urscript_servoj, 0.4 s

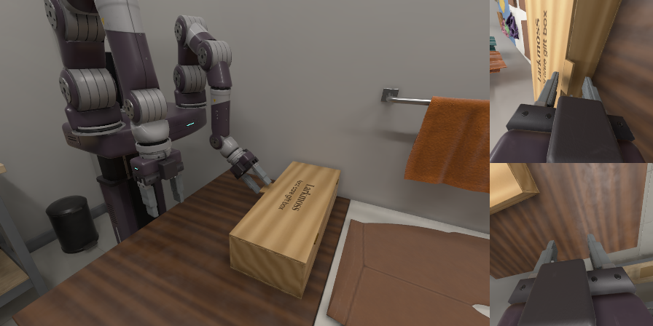R joints 9 15 30 124 2 9 -4, 334 -229 226, 4 0 -100, -12 -99 -1, 60. L joints -21 16 90 78 -160 54 93, 415 120 123, 76 1 -65, -65 -1 -76, 48. Torso joints 844. Base. Camera 723 -531 532, -46 79 -41, 87 50 -1
servoj([0.1513, 0.2672, 0.5162, 2.1563, 0.0372, 0.1614, -0.0639]) # right
rq_move(91) # right
servoj([-0.3671, 0.2819, 1.5791, 1.3683, -2.7879, 0.9479, 1.6157]) # left
rq_move(124) # left
set_torso([0.844])
set_base([0.000, 0.000, 0.0000])

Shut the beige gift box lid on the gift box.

servoj([0.1510, 0.2550, 0.5406, 2.1405, 0.0361, 0.1649, -0.0625]) # right
servoj([-0.3740, 0.1284, 1.5001, 1.5966, -2.7887, 0.8205, 1.6219]) # left
rq_move(104) # left
set_torso([0.845])
